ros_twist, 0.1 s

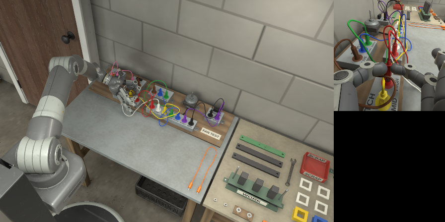R 720 23 87, 17 -92 -34, -98 -18 0, 5, tips 0 -16 158, 30 95 176, 0 12 160, -30 95 176. Base. Camera -219 -559 1289, 59 25 -77, 46 -89 6

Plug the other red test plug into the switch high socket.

twist: {linear: {x: -0.005, y: 0.024, z: 0.001}, angular: {x: 0.00, y: 0.00, z: 0.00}}
gripper: {position: 0.000}
thumb: {thumb_x: 0.000, thumb_y: 0.000, thumb_z: 0.000}
index: {index_x: 0.000, index_y: 0.000, index_z: 0.000}
middle: {middle_x: 0.000, middle_y: 0.000, middle_z: 0.000}
ring: {ring_x: 0.000, ring_y: 0.000, ring_z: 0.000}
cmd_vel: {linear: {x: 0.000, y: 0.000}, angular: {z: 0.00}}
